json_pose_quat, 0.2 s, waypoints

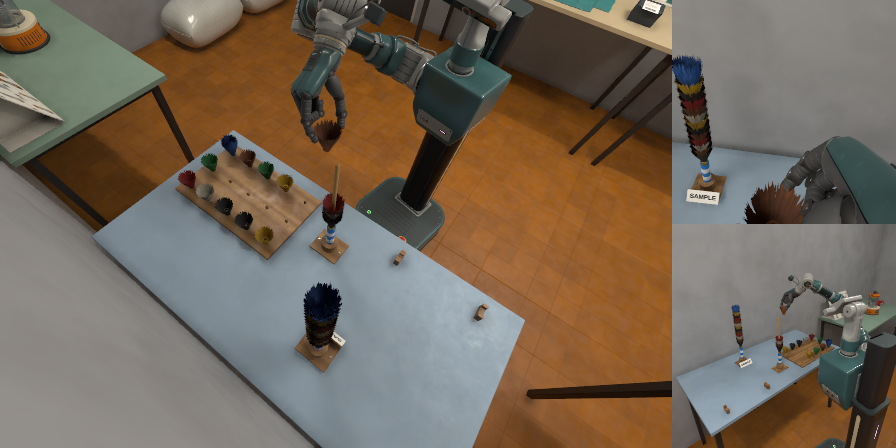R 575 1 452, 5 45 -89, 100 -9 1, 32, tips 15 14 124, 15 78 126, 6 44 69, -10 41 62, -21 39 56. Base. Camera 904 332 898, -38 -32 -87, -72 69 6
{"arm": {"position": [0.575, 0.001, 0.452], "rotation": [0.155, -0.717, -0.657, -0.175], "gripper": 0.032, "thumb": [0.015, 0.014, 0.124], "index": [0.015, 0.078, 0.126], "middle": [0.006, 0.044, 0.069], "ring": [-0.010, 0.041, 0.062], "little": [-0.021, 0.039, 0.056]}, "base": [0.000, 0.000, 0.000]}

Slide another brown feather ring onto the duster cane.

{"arm": {"position": [0.576, 0.027, 0.447], "rotation": [0.158, -0.718, -0.656, -0.171], "gripper": 0.018, "thumb": [0.016, 0.017, 0.124], "index": [0.016, 0.075, 0.126]}}
